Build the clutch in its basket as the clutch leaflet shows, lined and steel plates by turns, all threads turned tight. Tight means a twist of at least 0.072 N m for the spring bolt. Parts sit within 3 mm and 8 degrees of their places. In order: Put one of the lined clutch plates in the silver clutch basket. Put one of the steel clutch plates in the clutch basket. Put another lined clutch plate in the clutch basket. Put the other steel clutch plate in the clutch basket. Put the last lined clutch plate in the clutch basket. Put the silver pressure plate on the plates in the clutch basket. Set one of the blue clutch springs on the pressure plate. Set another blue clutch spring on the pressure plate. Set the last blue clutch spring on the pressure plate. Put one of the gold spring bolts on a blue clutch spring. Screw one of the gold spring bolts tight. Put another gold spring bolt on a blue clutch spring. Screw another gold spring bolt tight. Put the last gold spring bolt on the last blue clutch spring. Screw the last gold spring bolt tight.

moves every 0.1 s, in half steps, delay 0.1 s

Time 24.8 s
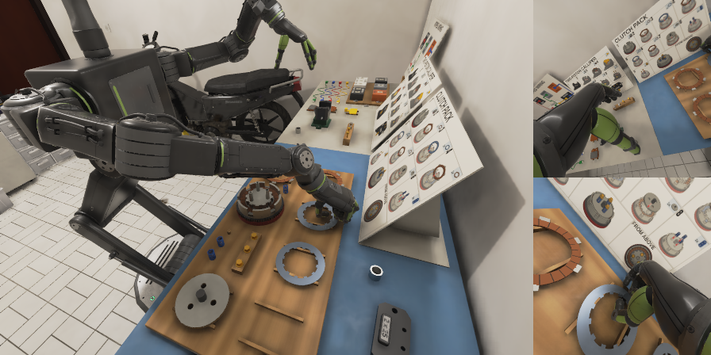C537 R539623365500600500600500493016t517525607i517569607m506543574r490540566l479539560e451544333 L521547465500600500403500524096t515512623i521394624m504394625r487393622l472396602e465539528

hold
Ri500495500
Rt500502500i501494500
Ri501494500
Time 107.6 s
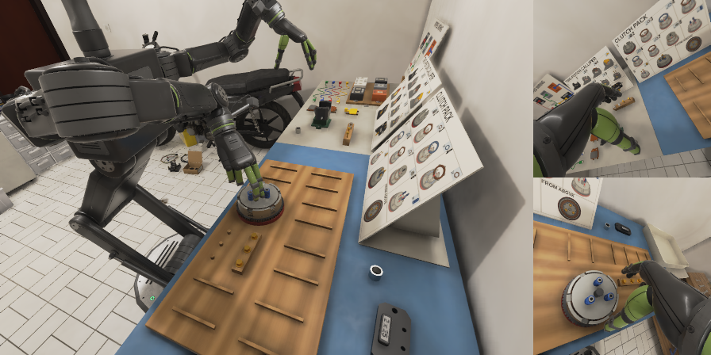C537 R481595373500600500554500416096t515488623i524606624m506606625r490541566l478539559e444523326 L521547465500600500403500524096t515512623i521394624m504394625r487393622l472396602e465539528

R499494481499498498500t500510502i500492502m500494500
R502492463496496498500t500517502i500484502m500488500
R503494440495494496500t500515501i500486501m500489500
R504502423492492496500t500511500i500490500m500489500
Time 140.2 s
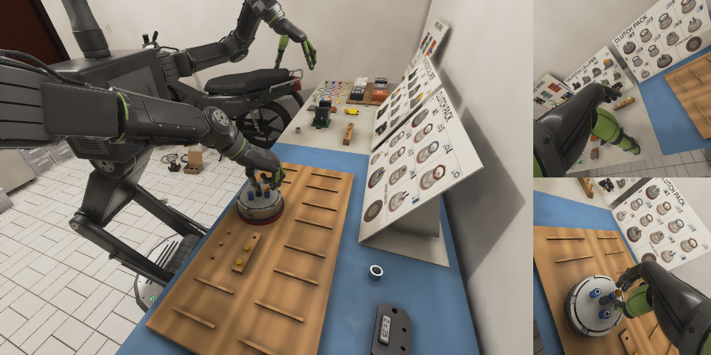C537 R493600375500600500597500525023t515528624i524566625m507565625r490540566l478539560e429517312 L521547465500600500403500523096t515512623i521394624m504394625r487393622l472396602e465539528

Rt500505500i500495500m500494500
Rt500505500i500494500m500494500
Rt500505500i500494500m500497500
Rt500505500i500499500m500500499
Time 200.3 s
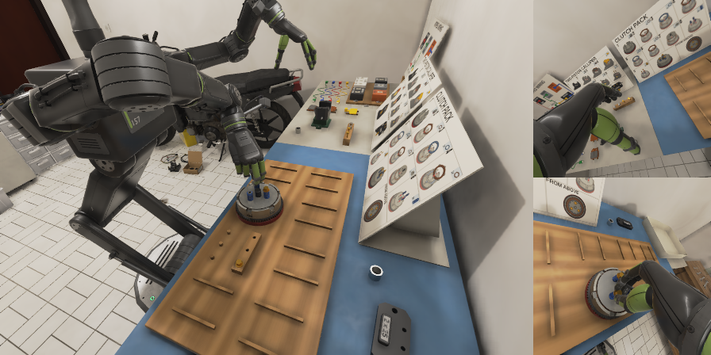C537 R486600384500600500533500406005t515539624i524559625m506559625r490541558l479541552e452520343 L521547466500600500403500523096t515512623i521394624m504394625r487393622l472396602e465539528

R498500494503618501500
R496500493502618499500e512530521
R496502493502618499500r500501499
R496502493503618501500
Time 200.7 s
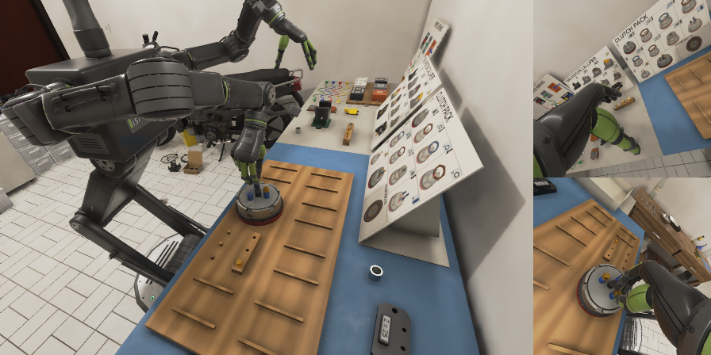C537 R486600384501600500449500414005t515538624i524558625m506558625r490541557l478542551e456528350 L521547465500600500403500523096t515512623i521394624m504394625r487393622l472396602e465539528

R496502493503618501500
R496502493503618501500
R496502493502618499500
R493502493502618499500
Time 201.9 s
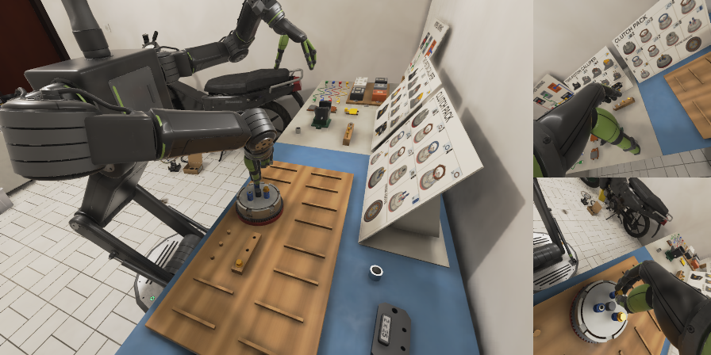C537 R486600383500600499500501600005t513539624i523558625m506560625r490543556l478542551e435528313 L521547465500600500403500524096t515512623i521394624m504394625r487393622l472396602e465539528

hold
hold
hold
Rt504510496i499495498m500494497
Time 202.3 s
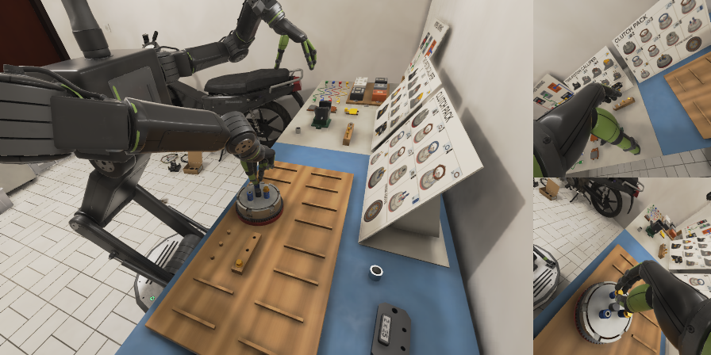C537 R486600383500600500527500596005t514540624i523559625m506560625r490543556l478542551e431522312 L521547465500600500403500523096t515512623i521394624m504394625r487393622l472396602e465539528

Rt501503499i500498499m500498499
Rt500499500i500501500m500501500
Rt500497500i500503500m500504500
Rt500494500i500506500m500506500
R497498499499500498500t501490500i500507500m500508500r500500503l500500503
Rt502492500i500503500m500503500r500499504l500499503
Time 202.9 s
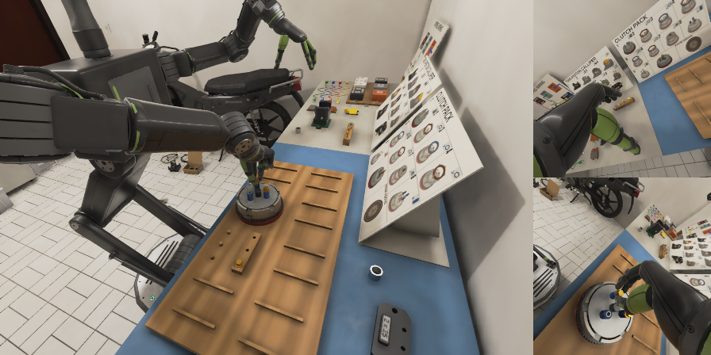C537 R485600383500600500527500596012t513536624i523562625m506563625r490543556l478542551e431522312 L521547465500600500403500524096t515512623i521394624m504394625r487393622l472396602e465539528

Rr500496505l501498506
Rm500498500r500498505l500499503
Rt500500501i500500501r500500504l500500503
R499496498500490500500r500501503l500500502
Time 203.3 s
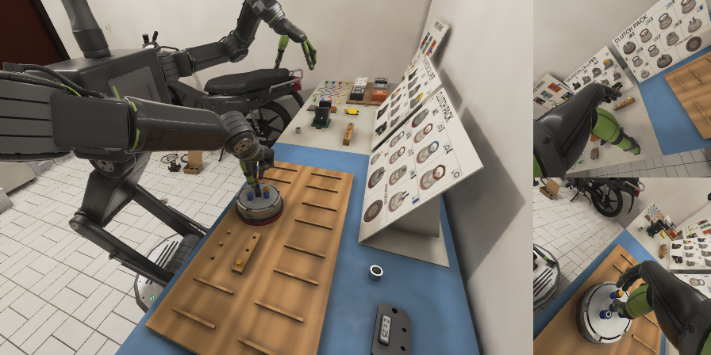C537 R485600383500600500527500596023t515528624i523565625m506566625r490540562l478540556e431521312 L521547465500600500403500523096t515512623i521394624m504394625r487393622l472396602e465539528

R499498498498450501500r500500502
R499500498498410501500
R500500500500390500500r500500501l501499501
R500498500500384500500r500500501
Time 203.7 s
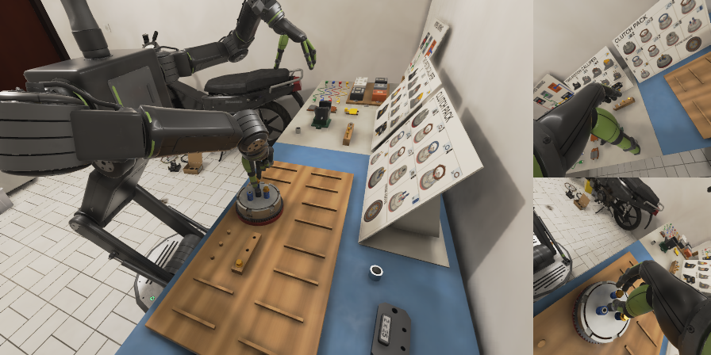C537 R485600383500600499493501600023t515528625i524566626m506566625r490540565l478540558e436528314 L521547465500600500403500523096t515512623i521394624m504394625r487393622l472396602e465539528

R498498501498382501500
R497498502498382501500
R497498502497382499500
R498498501496382501500
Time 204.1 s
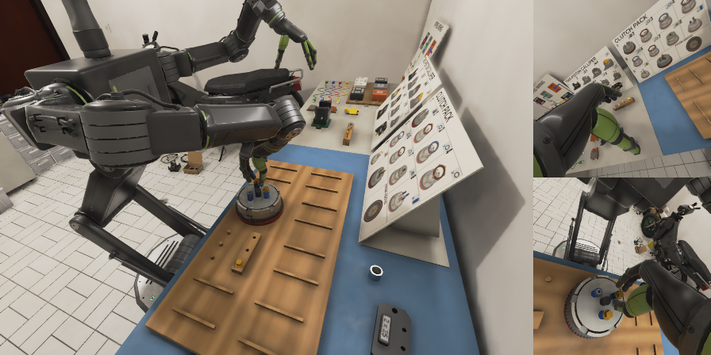C537 R486600383500600501419500559022t515528625i523566626m506566625r490540566l479539559e449535330 L521547465500600500403500524096t515512623i521394624m504394625r487393622l472396602e465539528

R498498501496382501500
R497498499497382499500e520482566
R499496498497382499500
R499496498496382498500
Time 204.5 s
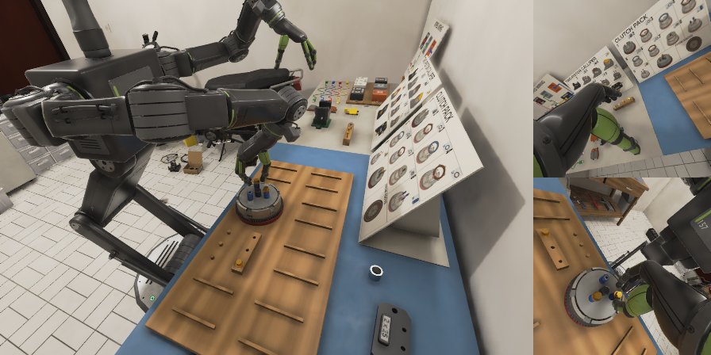C537 R486600384500600501403500476022t515528625i523566626m506566625r490540566l479539559e455534346 L521547465500600500403500523096t515512623i521394624m504394625r487393622l472396602e465539528

R497498499496384498500
R497498499497384499500
R497498499497382499500
R496496498497382499500
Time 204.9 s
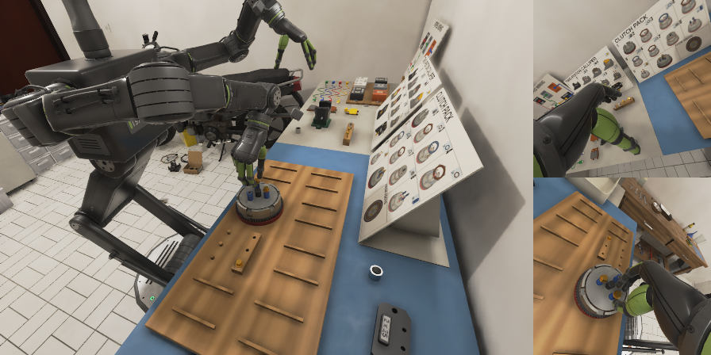C537 R486600384500600500456500410022t515528625i523566626m506566625r490540566l479539559e455528350 L521547465500600500403500523096t515512623i521394624m504394625r487393622l472396602e465539528

R496496498500384500500e479460466
R497498499500384500500
R496498498498384501500
R496498498498384501500
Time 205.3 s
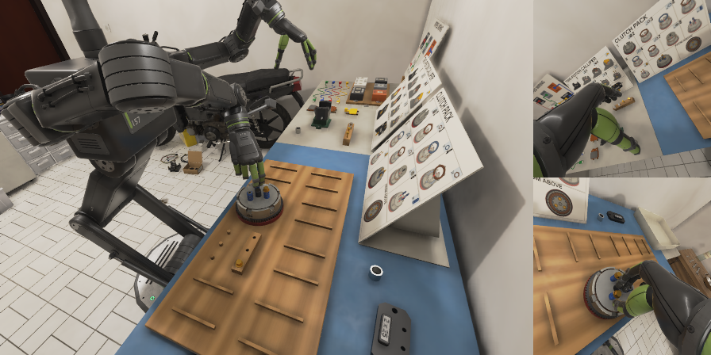C537 R486600384500600500541500409022t515528625i523566626m506566625r490540566l479539559e451520342 L521547465500600499403500524096t515512623i521394624m504394625r487393622l472396602e465539528

R496496498500384500500
R496498498500384500500e441492412
R498498497499384498500
R498498497499392498500
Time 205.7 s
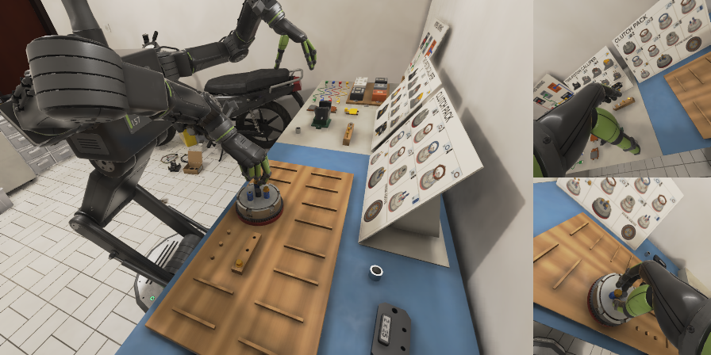C537 R485600384499600499596501473022t515528625i523566626m506566625r490540566l479539559e441517325 L521547465500600500403500524096t515512623i521394624m504394625r487393622l472396602e465539528

R499496496502432499500
hold
R502498499502498499500
hold
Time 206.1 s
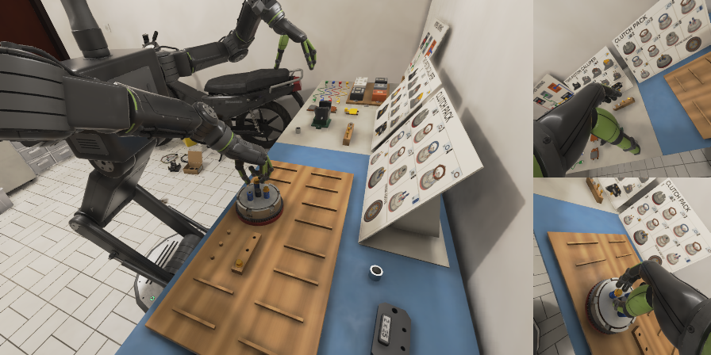C537 R485600383500600500597500525022t515528625i523566626m506566625r490540566l479539559e432517315 L521547465500600500403500524096t515512623i521394624m504394625r487393622l472396602e465539528

hold
Rt500506500i500494500m501495500
hold
Rt500506500i500493500m500495500
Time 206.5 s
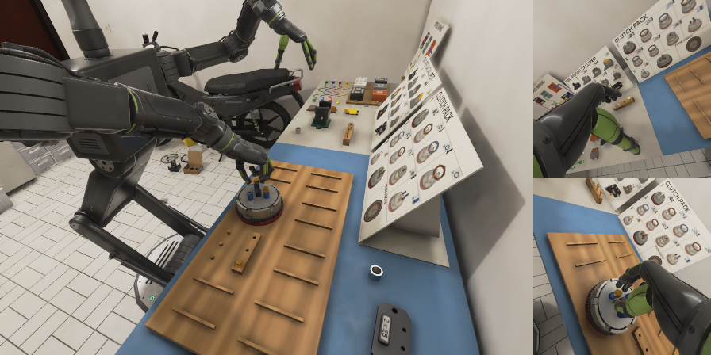C537 R485600384501600500597500525020t515530625i524564626m506564625r490540566l479539559e432517315 L521547465500600500403500523096t515512623i521394624m504394625r487393622l472396602e465539528

Rt500506500i500493500m500495500
Rt500506500i500498499m500495500
Rt500506500m500499500
Rt500505498i499494498m500497498
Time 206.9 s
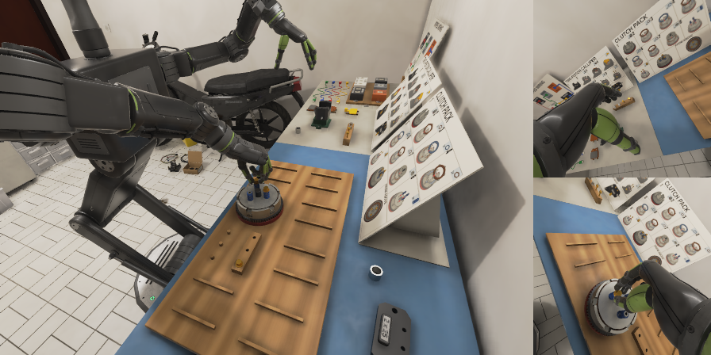C537 R486600384501600500597499524008t515536625i524559626m507559626r490540566l479539559e432517315 L521547465500600500403500523096t515512623i521394624m504394625r487393622l472396602e465539528

Rt501510496i499490498m499494497r500500498l500500498
R497498499500508500500t502512495i498489497m499492496r500500497
R497500499501548502500m499491496r500500497l501500497e526498528
R497500499501590502500m500492497r500500497
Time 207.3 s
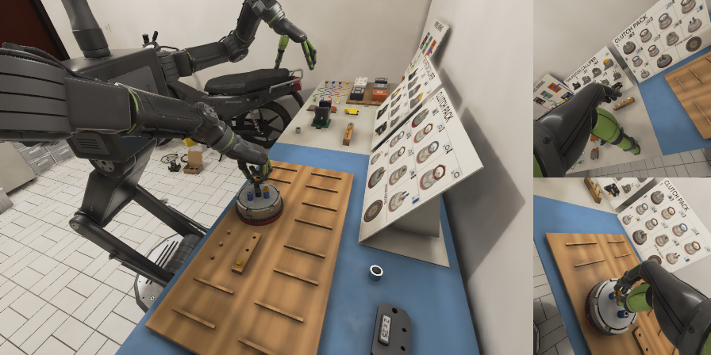C537 R485600384501600500598500522005t514538624i525557626m506559626r490540564l479539558e432517315 L521547465500600500403500524096t515512623i521394624m504394625r487393622l472396602e465539528

R497498502500612500500t502512496m500493497r500500497l501501498
R497500502500618500500t502514495i498490497m500492497r500500497l500500498e566506591
R497500499502618499500t502516494i497489496m500491496r500500497l500500498
R497500499503618501500t502517493l500500498
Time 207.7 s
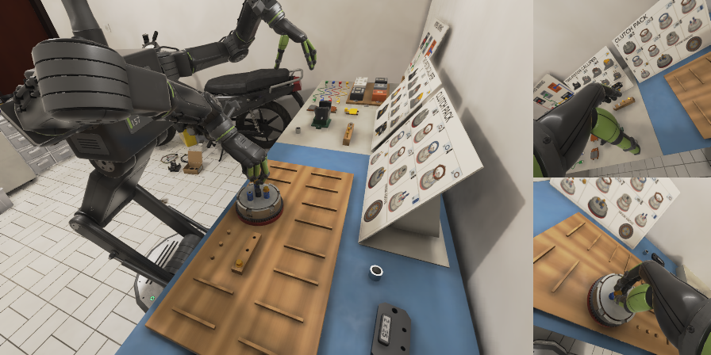C537 R486600384500600500586500449005t515538624i525557626m506558626r490540561l479540555e444518330 L521547465500600500403500523096t515512623i521394624m504394625r487393622l472396602e465539528

R497500499501618502500r500501497l500501498
R497500499501616502500l500501498e532528563
R497500499502616499500
R496500498502616499500t503518494r499501499l500501499e518530538
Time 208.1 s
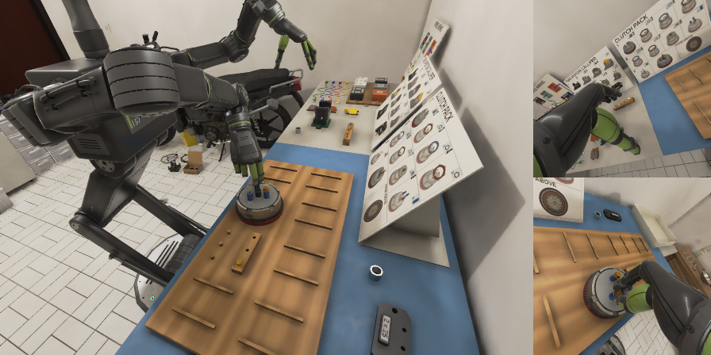C537 R486600384500600500516500401005t515537624i524557626m506558625r490541558l479540552e453523345 L521547465500600500403500524096t515512623i521394624m504394625r487393622l472396602e465539528

R498500497503618501500e512518533
R498500497503618501500
R498500497502616499500m499493496r500501499
R497500495502616499500
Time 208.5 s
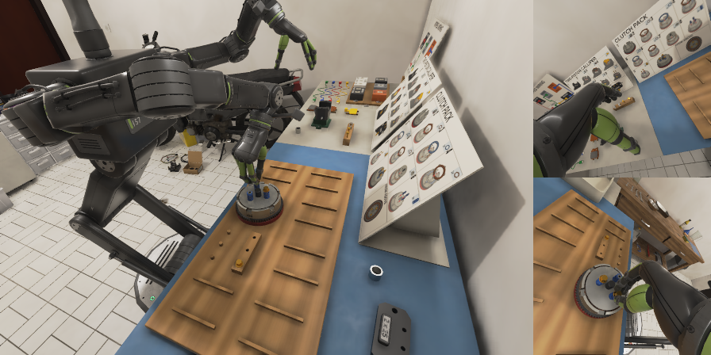C537 R486600384500600500434500424005t515537625i524556626m506557625r490542557l478541551e456528351 L521547465500600500403500523096t515512623i521394624m504394625r487393622l472396602e465539528

R497502495502616499500e494522466
R497500495502616499500
R496500493502618499500
R496502493502618496500t503519493i498492497r500501500
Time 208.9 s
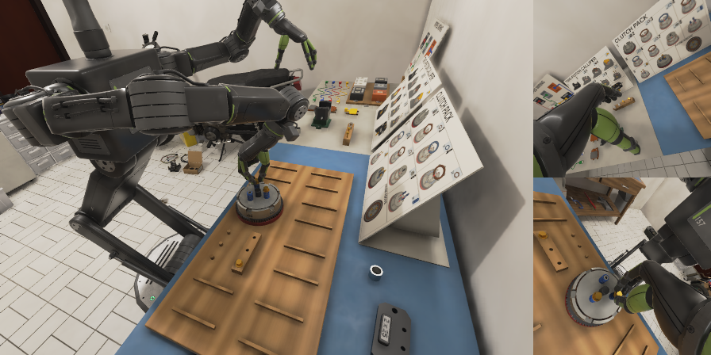C537 R486600384500600499400500501005t514536625i524555626m505557625r490542556l478541551e455533344 L521547465500600500403500524096t515512623i521394624m504394625r487393622l472396602e465539528

R494502494501618497500
R494502494502618499500
R496502493502616499500
R494502494501616497500
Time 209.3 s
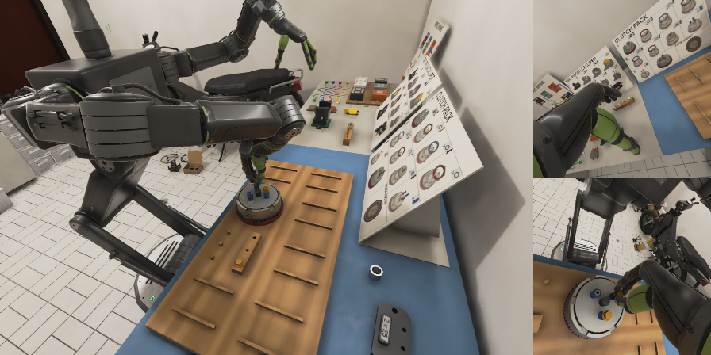C537 R486600384499600499437500577005t513537625i523555626m505558625r490543556l478541551e446532326 L521547465500600500403500524096t515512623i521394624m504394625r487393622l472396602e465539528

R495502496501618497500t506519493
R495500496502610496500t505517494i498490497
R496498498502568496500
R496498498503524498500
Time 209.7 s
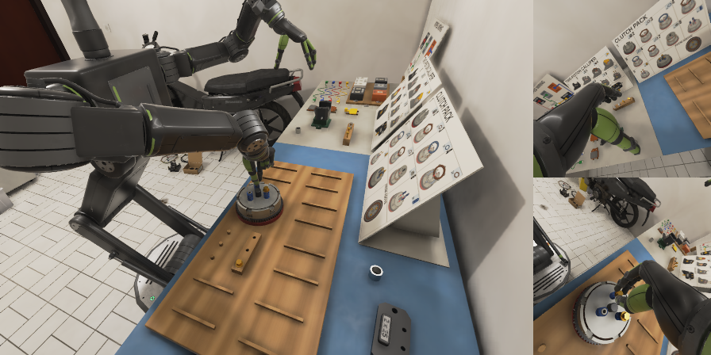C537 R486600383499600499516501599004t513538624i524556626m505558625r490543556l478541551e433524313 L521547465500600500403500524096t515512623i521394624m504394625r487393622l472396602e465539528

hold
hold
hold
R497498499499500498500t504510496i499495497m500495497r500499502l500500501
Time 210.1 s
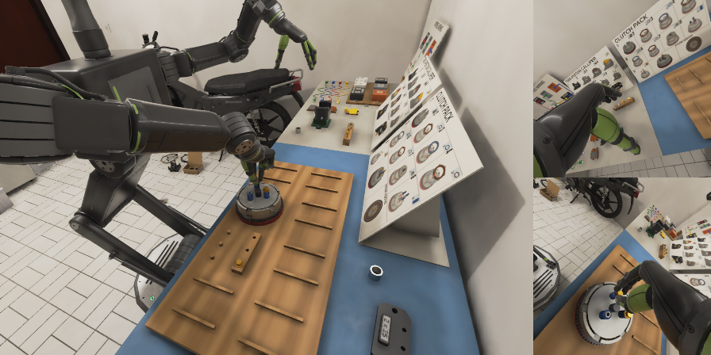C537 R486600383499600501527499596004t512539624i524556626m505559625r490543556l478541551e431522312 L521547465500600500403500523096t515512623i521394624m504394625r487393622l472396602e465539528

Rt503498499i500505499m501502499r500496504l501498505
Rt503491500i501511500m501506500r500498508
Rt502489501i500509500m501507500r500499507l500499506
Rt501491501
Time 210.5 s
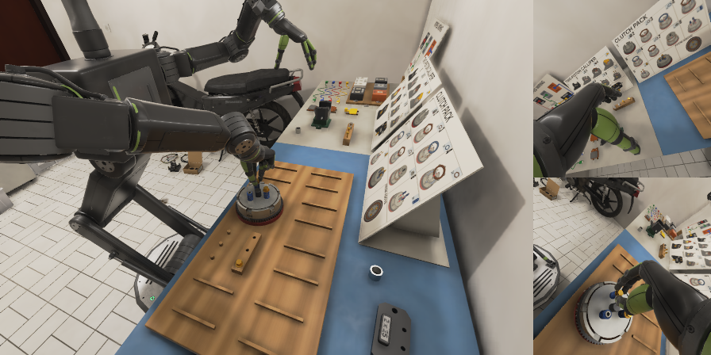C537 R486601383500600500527500596010t514536623i524561625m506561625r490540561l479539555e431522312 L521547465500600500403500524096t515512623i521394624m504394625r487393622l472396602e465539528

R497498499t500496501r500500502l500500502
Rt500499500r500500501l501500501
Rt500501500
hold
R499496498500492500500
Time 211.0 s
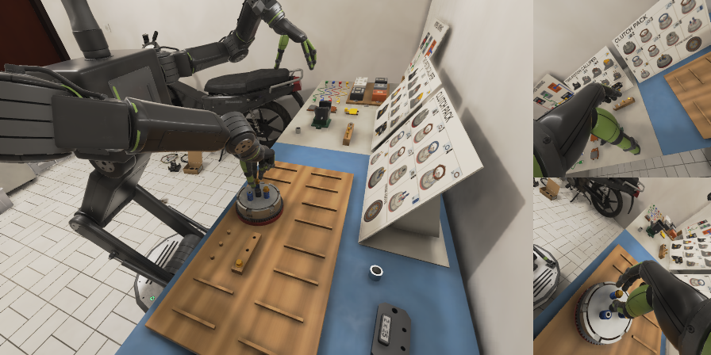C537 R485601383500600500527500596024t515528624i524566625m506566625r490540566l479539559e431521312 L521547465500600500403500523096t515512623i521394624m504394625r487393622l472396602e465539528

R499498498497454499500
R499500498497414499500
R500500500498390501500e560550549
R498498501499384503500i500499500
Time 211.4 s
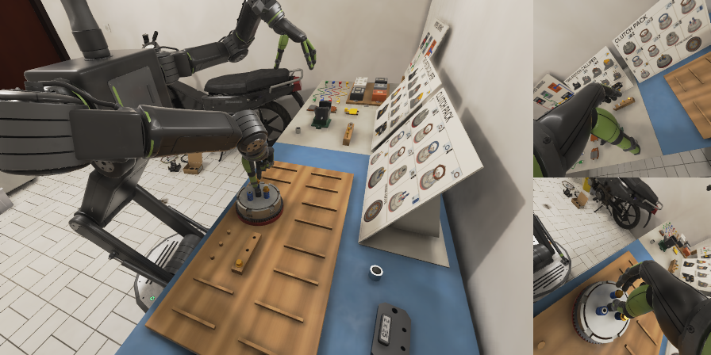C537 R486600383501600499494501600023t515528624i524566625m506566625r490540566l479539559e435528314 L521547465500600500403500523096t515512623i521394624m504394625r487393622l472396602e465539528

R497498502498382501500
R497498502498382501500
R498498501498382501500
R498498501497384499500
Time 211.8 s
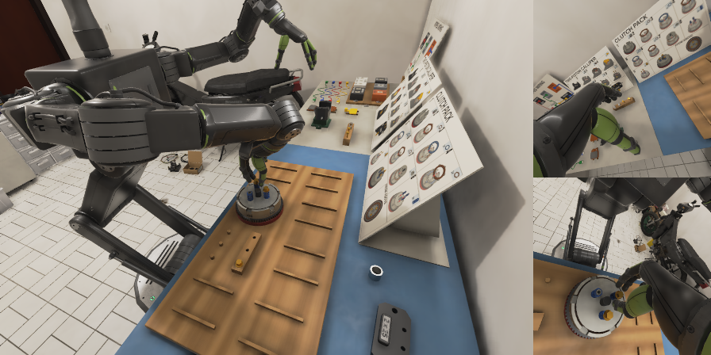C537 R486600383501600500420500560023t515528624i524565625m506566625r490540566l479539559e449534330 L521547465500600500403500524096t515512623i521394624m504394625r487393622l472396602e465539528

R498498501497384499500e531490583
R497496499496382501500
R497496499496382501500
R497498499497382499500
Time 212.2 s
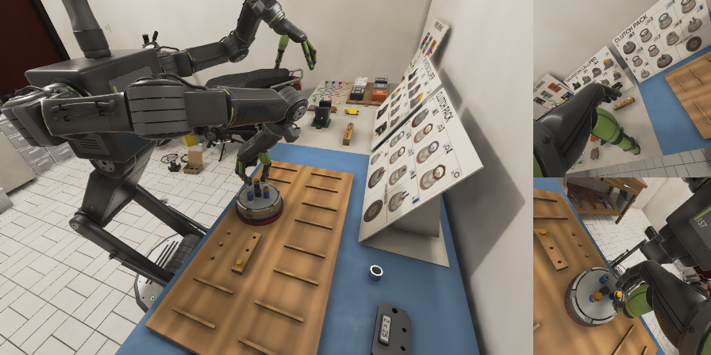C537 R486600384500600501402500478023t515528624i524565625m506566625r490540566l479539559e455533346 L521547465500600500403500523096t515512623i521394624m504394625r487393622l472396602e465539528

R497498499499382498500
R497498499499382498500
R497496499497384499500
R497496499497384499500e486460483
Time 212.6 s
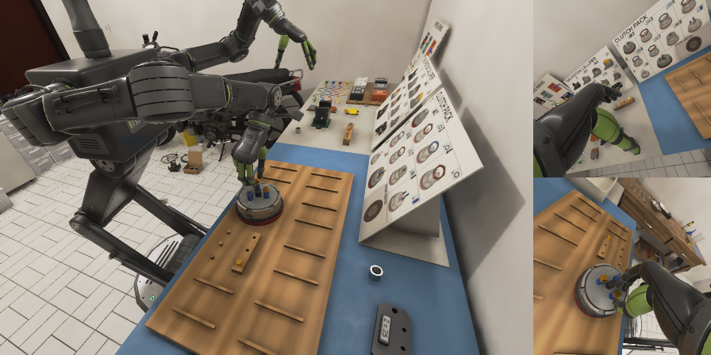C537 R486600384500600501455501411023t515528624i524565625m506566625r490540566l479539559e455528350 L521547465500600500403500523096t515512623i521394624m504394625r487393622l472396602e465539528

R497498499499384498500
R496498498500384500500
R496498498498384501500
R496498498497384499500
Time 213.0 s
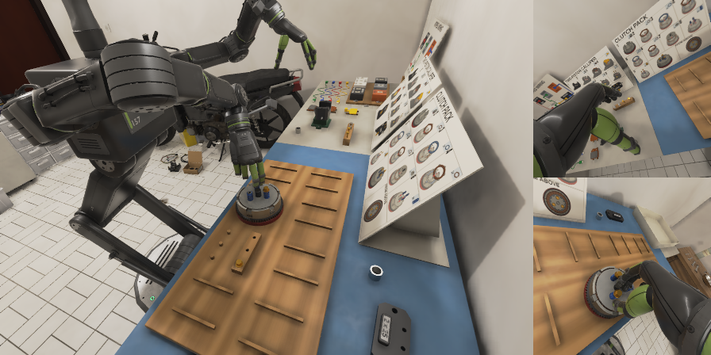C537 R486600384500600500539500408023t515528624i524565625m506566625r490540566l479539559e451520342 L521547465500600499403500524096t515512623i521394624m504394625r487393622l472396602e465539528

R496496498499384498500e451480420
R496498498500384500500
R498498497500384500500
R499498496500388500500e435498425
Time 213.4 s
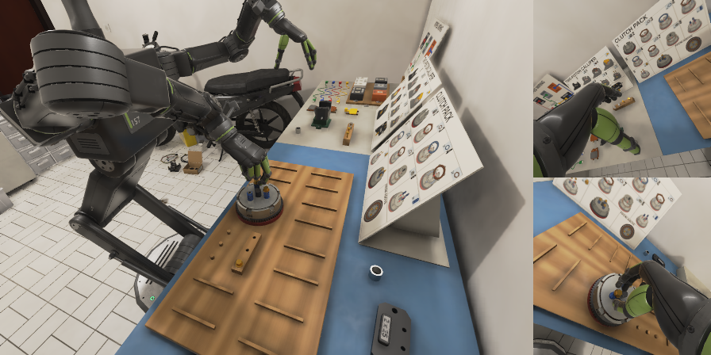C537 R485600384500600499596500471023t515528624i524565625m506566625r490540566l479539559e441516326 L521547465500600499403500524096t515512623i521394624m504394625r487393622l472396602e465538528

R499496496502426499500
hold
hold
hold
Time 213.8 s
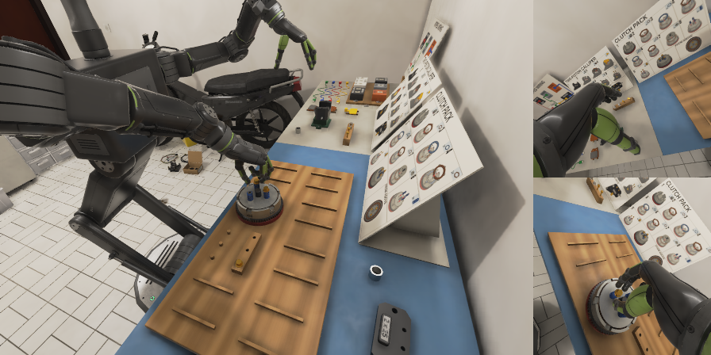C537 R485600384500600500597500525023t515528624i524565625m506566625r490540566l479539559e432515316 L521547465500600500403500523096t515512623i521394624m504394625r487393622l472396602e465539528

R499498498500500500500
hold
Rt500505500i500495500m500496500
hold
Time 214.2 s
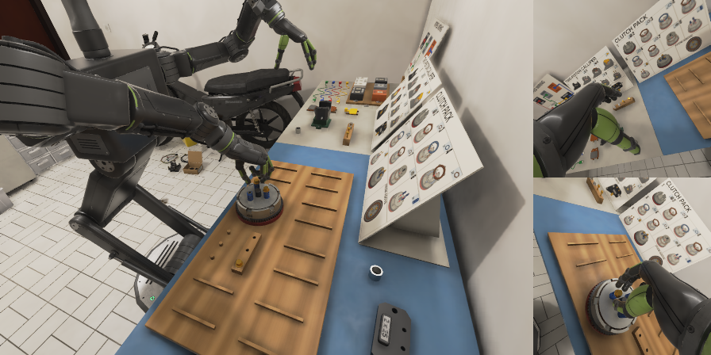C537 R485600384500600500597500525022t515528624i524565625m506566625r490540566l479539559e432515316 L521547465500600500403500523096t515512623i521394624m504394625r487393622l472396602e465539528

Rt500505500i500494500m500496500
Rt500505500i500494500m500496500
Rt500504500i499494500m500496500
Rt500505500i499500499m500498500
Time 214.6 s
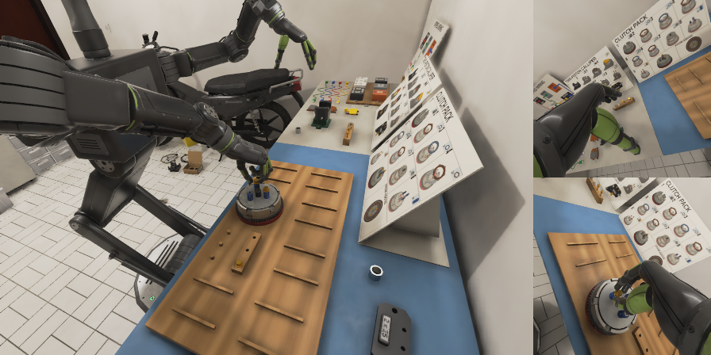C537 R485600384500600500597500525010t515535625i525559626m506561625r490540566l479539559e432515316 L521547465500600500403500524096t515512623i521394624m504394625r487393622l472396602e465539528

Rt500505500m500501500
Rt500504499i499494499m500498499
Rt501510496i499489498m500493497r500500498l500500498
Rt501513494i498487496m499490496r500500497
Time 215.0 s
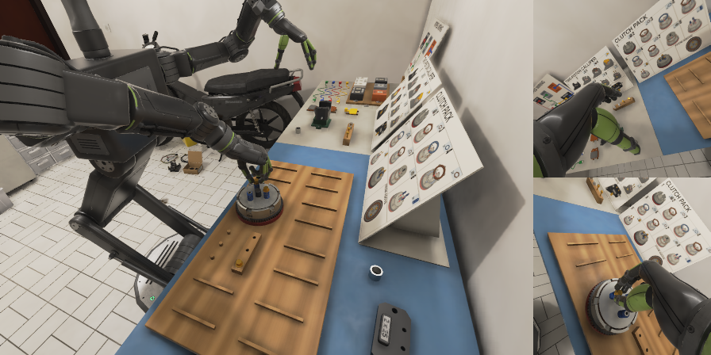C537 R485600384500600500597500525007t515538625i524558626m506561626r490540566l479539559e432515316 L521547465500600500403500524096t515512623i521394624m504394625r487393622l472396602e465539528

R497500499500522500500t502514494r500500497l500500497
R497500499500568500500t502517493m499490495r500500497e538502539
R499500498501604502500t503518493m500489495r500500497l501501498
R499500498502616499500t502519493i498491497m500488495r500500497l501501498
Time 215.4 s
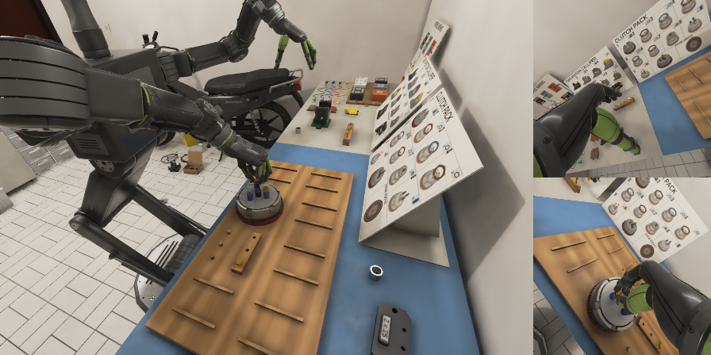C537 R485600384500600500600500493004t515538624i524555625m505560625r490540562l479540556e436516319 L521547465500600500403500523096t515512623i521394624m504394625r487393622l472396602e465539528

R499500498500616500500r500500497l500501498e561510587
R498500497501618502500t502519492l500500498
R498500497501618502500r500501497l500500498
R497502495500618500500
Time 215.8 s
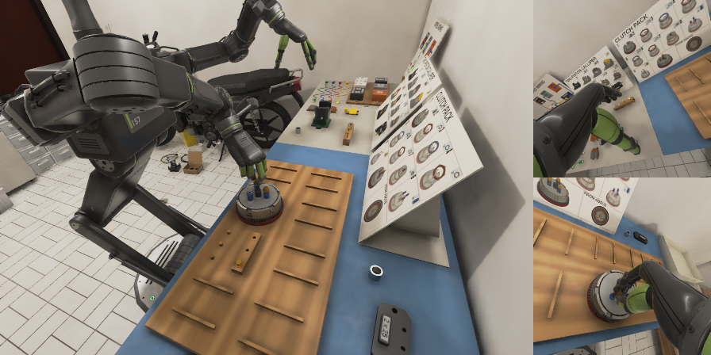C537 R486600384500600500559500419004t514538624i525553625m506560625r490540559l479540553e448518337 L521547466500600500403500523096t515512623i521394624m504394625r487393622l472396602e465539528

R495502496500616500500
R494500494503618501500t505520492i497494497r499501499l500501499e522532543
R493500493503618501500t506520492i497494497m499486493
R491500494503618501500
